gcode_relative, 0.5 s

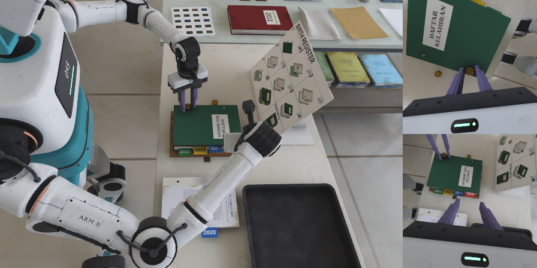R 569 -113 961, 7 49 -87, 99 -14 0, 60. L 454 144 870, 0 0 -100, -94 -34 0, 33. Base. Camera 346 -534 1656, 14 56 -81, 98 -18 5

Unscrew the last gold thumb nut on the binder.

T2 G91 G1 X-0.5 Y0.2 Z0.7 A0.3 B0.2 C-58.5 S33.3
